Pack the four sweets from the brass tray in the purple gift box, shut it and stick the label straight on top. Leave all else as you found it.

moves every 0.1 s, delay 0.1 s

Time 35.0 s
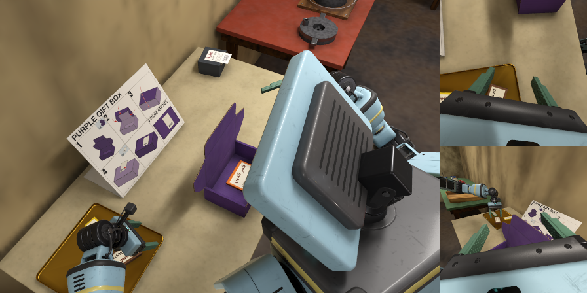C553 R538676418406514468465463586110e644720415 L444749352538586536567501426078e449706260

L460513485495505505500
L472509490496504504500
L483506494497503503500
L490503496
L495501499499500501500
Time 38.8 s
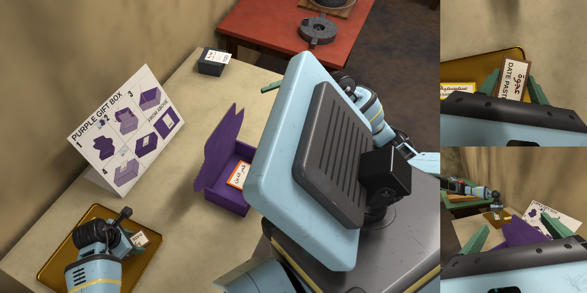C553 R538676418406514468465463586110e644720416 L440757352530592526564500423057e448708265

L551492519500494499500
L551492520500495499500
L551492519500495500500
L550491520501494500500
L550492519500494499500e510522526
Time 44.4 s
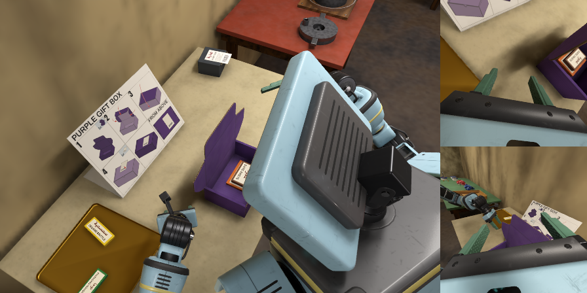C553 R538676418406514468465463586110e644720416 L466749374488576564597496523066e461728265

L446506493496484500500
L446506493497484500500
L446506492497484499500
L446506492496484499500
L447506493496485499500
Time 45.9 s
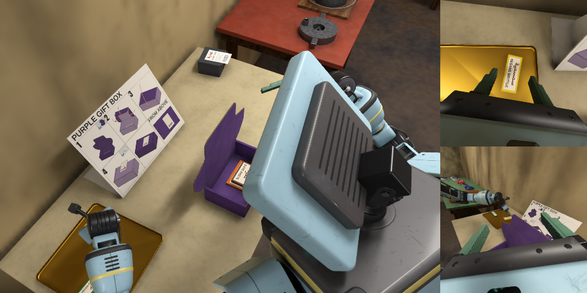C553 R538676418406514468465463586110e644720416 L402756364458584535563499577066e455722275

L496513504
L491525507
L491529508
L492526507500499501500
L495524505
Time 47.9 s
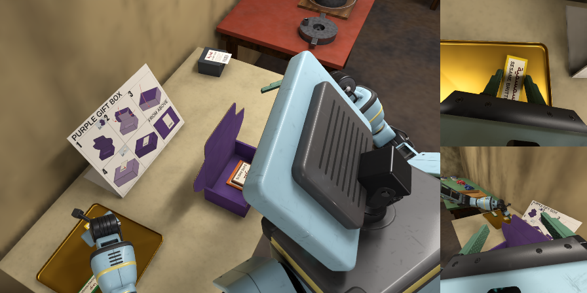C553 R538676418406514468465463586110e644720416 L397772368457584534563500578046e458727282

hold
L500500500500500500496
hold
L500500500500500500496
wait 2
L503482498
L508465497500502500500
L521463496500506500500
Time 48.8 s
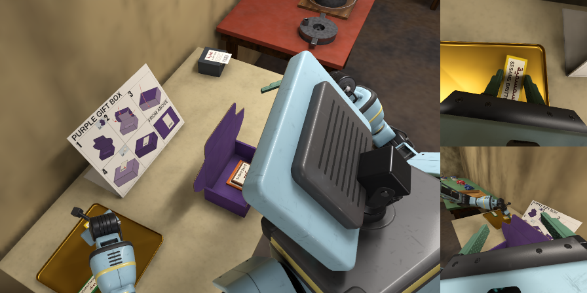C553 R538676418406514468465463586110e644720416 L398767368457584534563500578044e457726281

L537472497500510499500
L548481497500514499500
L553489498500517500500
L554493498500517500500e504500480
L555493498500517499500
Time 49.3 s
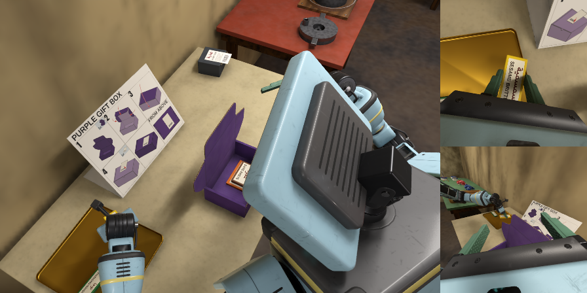C553 R538676418406514468465463586110e644720416 L421755366466584543579500561044e456722269

L556492498500517499500
L556492498500517500500
L556493498500518500500
L555493498500518499500
L556493498500517499500
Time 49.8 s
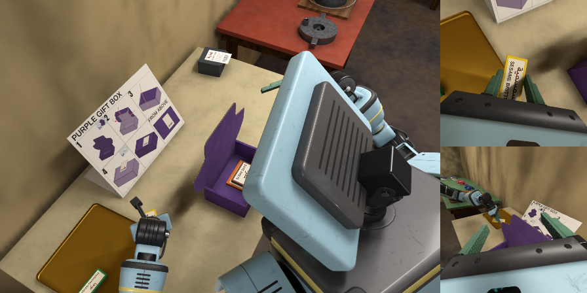C553 R538676418406514468465463586110e644720416 L451751365482584551595501532044e457721262

L556493499500517500500
L556493503500517500500
L555493508500517499500
L553494514500517499500
L551494521500516500500
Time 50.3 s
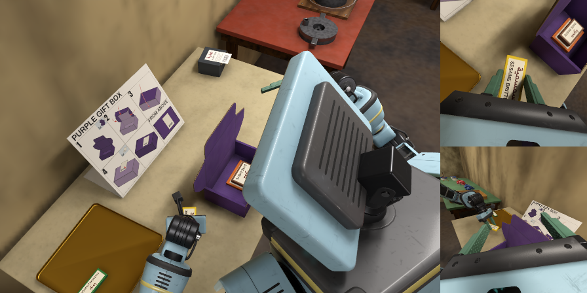C553 R538676418406514468465463586110e644720416 L481748367499584554600500501044e459725266

L547496528500515500500
L543497534500514500500
L537498539500512499500
L532499543500510499500
L528500545500509500500
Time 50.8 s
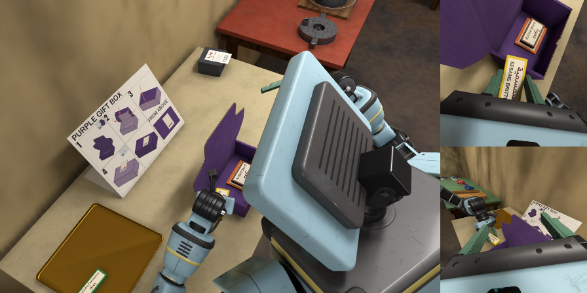C553 R538676418406514468465463586110e644720416 L504746385513584552597500476044e465734292

L526500547501509500500
L525500547501509500500
L524500547501508500500
L524500547501508500500
L523502545500507499500
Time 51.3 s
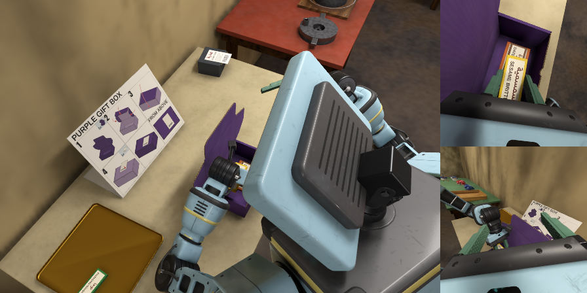C553 R538676418406514468465463586110e644720416 L518747411522584549591500460044e475733318

L517506533501505499500
L510510520501503500500
L503510509
L500508503
hold
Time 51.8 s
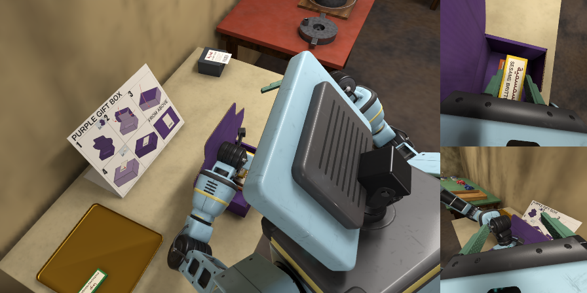C553 R538676418406514468465463586110e644720416 L525751424525584548588500453044e482730331

hold
hold
hold
L501518502e507507496
L502534504
L503535503
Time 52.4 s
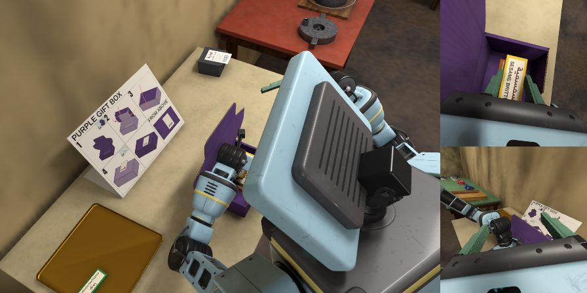C553 R538676418406514468465463586110e644720416 L525754424525584548588500453044e484731330

L502525503500500500512
L501514502
hold
hold
L500500499
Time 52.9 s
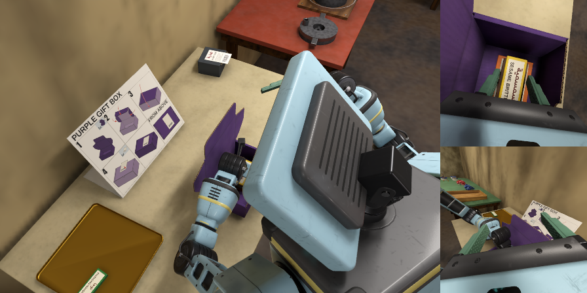C553 R538676418406514468465463586110e644720416 L526766426525584548588500453056e487734328

hold
hold
hold
L499483498
L497465494501500499500
L494460483504501498500
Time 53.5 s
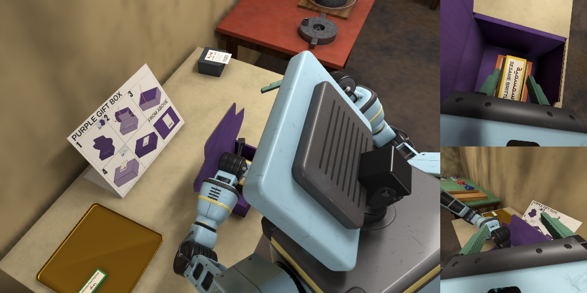C553 R538677418406514468465463586110e644720416 L526763425525584548588500453056e486734328

L492467470507502496503
L491478460510502494500
L490487454512503492500e480517441
L487493452512503492500
L482495454511502493500
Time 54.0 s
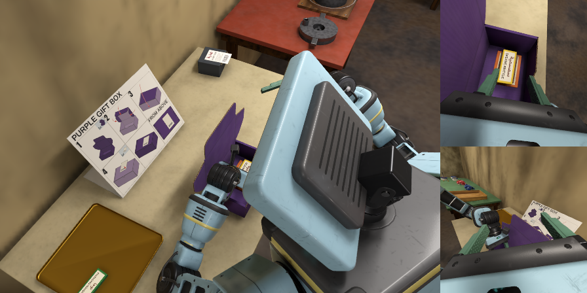C553 R538677418406514468465463586110e644720416 L522748408534573559587500450059e475737310

L476497456508502495500
L470499459505502498500
L463502463501502500500
L459503468498501501500
L456504471496500502500
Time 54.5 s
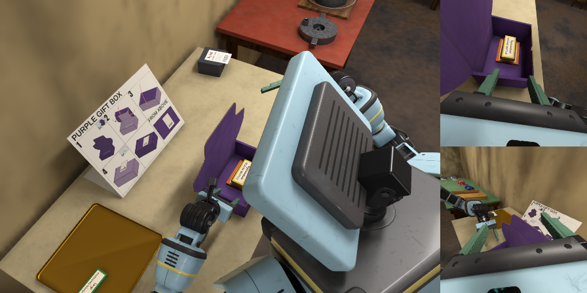C553 R538676418406514468465463586110e644720416 L507746385541563566585500447059e463732278

L455505472495500503500
L454505473495500503500
L454506473494500503500
L454505472494500504500
L455505472495501504500
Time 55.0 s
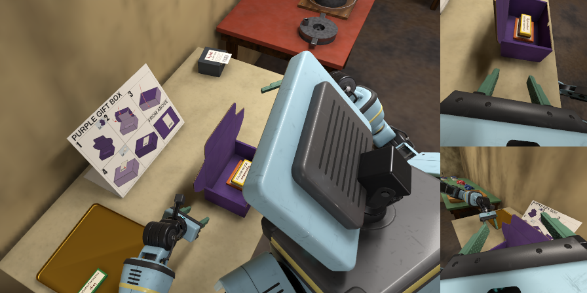C553 R538676418406514468465463586110e644720416 L483748369538571560585500447059e453714260

L455505472495501503500
L454505473495500503500
L454505473495500504500
L454505472494500504500
L455505472494500503500
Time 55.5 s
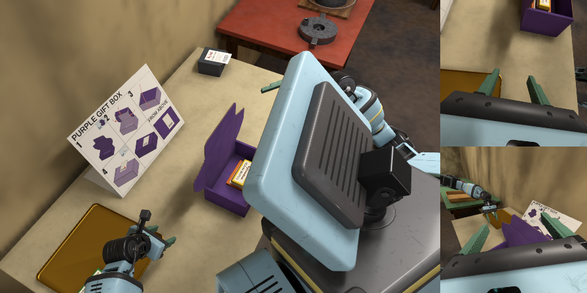C553 R538676418406514468465463586110e644720416 L458751353533578552584500446059e449696249

L454505472494500503500
L454505472495500504500
L455504471495500504500
L455504471494500503500
L455505472494500503500
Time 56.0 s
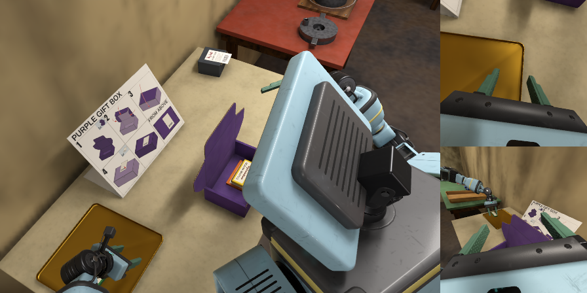C553 R538676418406514468465463586110e644720416 L433753338528585544584500446059e447683247

L455506473495500504500
L458505474495500504500
L467504479496500503500
L477503486497500502500
L486502492497500501500
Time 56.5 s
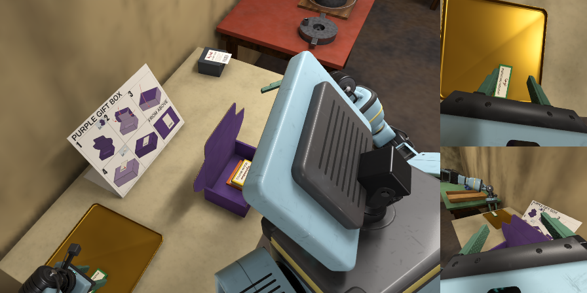C553 R538676418406514468465463586110e644720416 L410755324523590536584500446059e447687248

L492501495
hold
hold
hold
L498513503500499501500
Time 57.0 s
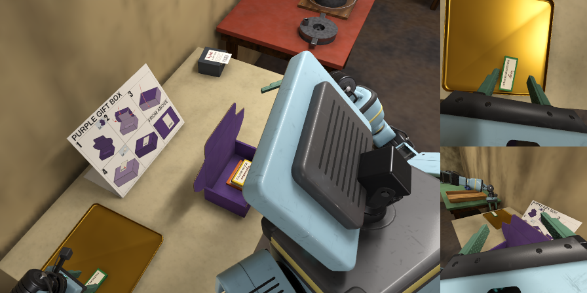C553 R538676418406514468465463586110e644720416 L406756321522591534584500446059e447690249

L497527506
L498531507500499500500
L499527506500499500500
L501523504500499500500
L502518503
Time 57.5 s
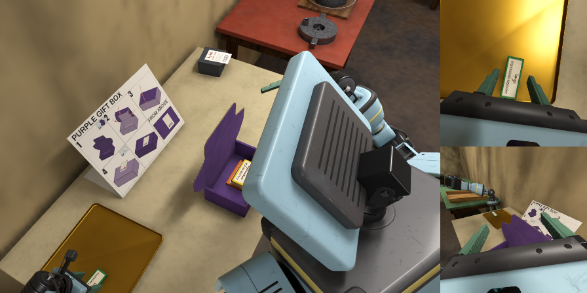C553 R538676418406514468465463586110e644720416 L405767324521591534585500447059e448700254

L501511501
hold
hold
L500499500500500500496
hold
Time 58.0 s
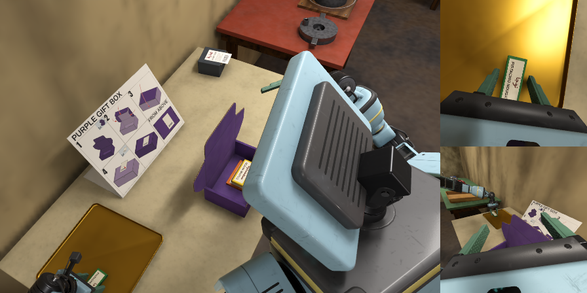C553 R538676418406514468465463586110e644720416 L405772324521591535585500448059e449703255

L500500500500500500496
L500500500500500500496
L500500500500500500496
L500500500500500500496
L500500500500500500496
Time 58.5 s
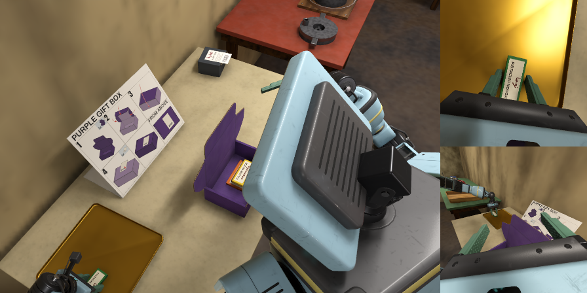C553 R538676418406514468465463586110e644720416 L405772324521591535585500448049e449703255

L500500500500500500496
L500500500500500500496
L500500500500500500496
L500500500500500500496
hold
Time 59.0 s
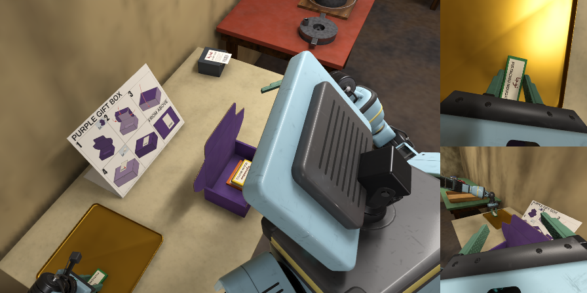C553 R538676418406514468465463586110e644720416 L405772324521591535585500448039e449703255

L500500500500500500496
hold
L500500500500500500505
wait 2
L499482499
L500464500
L509459510500501500500
L521466523500502499500
L527473533500503500500
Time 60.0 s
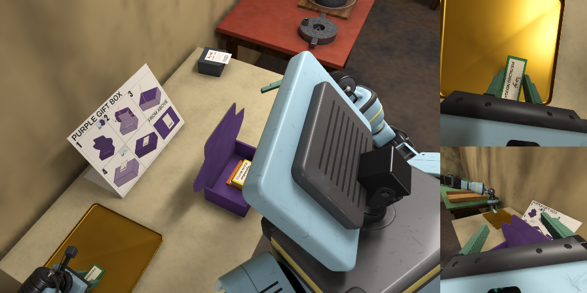C553 R538676418406514468465463586110e644720416 L407761326521591534585500447039e448696252

L530479538500504500500
L532482540500504500500
L532483539500503500500
L529484534500503500500
L523487528
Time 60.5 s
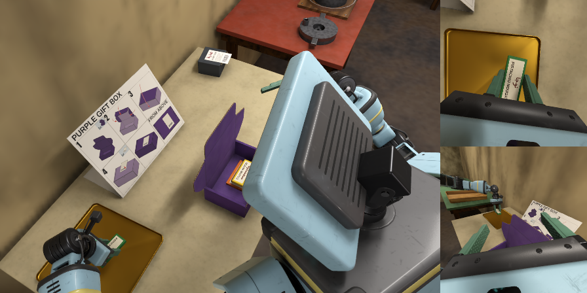C553 R538676418406514468465463586110e644720416 L423749346523592533582500442039e446699259

L513493516501501499500
L504497505
hold
L500500500
hold
